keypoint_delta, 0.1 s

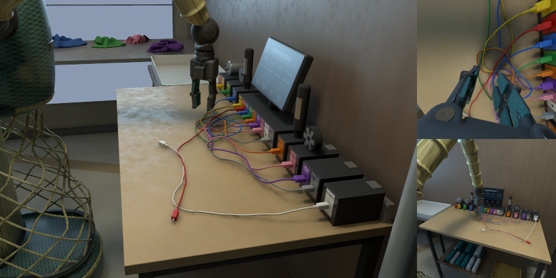R -7 426 1179, 0 100 0, 94 0 -34, 38. Base. Camera 523, 1 43 90, 100 -2 0

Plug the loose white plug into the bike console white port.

R466501455489501477509501521 B500500500
